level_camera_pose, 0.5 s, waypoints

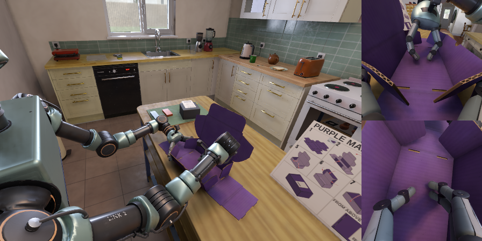R 103 601 594, -33 85 41, 60 -14 78, 26, tips 0 -21 145, 12 21 146, -12 22 146. L 53 588 659, 63 26 -74, -76 -1 -65, 126, tips 0 102 125, 12 -99 130, -12 -103 128. Base. Camera 1473, 1 52 85, 100 -3 0
R526650399467585541560486578026t500500500i500500500m500500500 L513647415563526426424499435126t500500500i500500500m500500500 B500500500

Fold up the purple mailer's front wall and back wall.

R525654398467585541561486578039t500486504i500501500m500499500 L513645415562526426424495435126i500497498
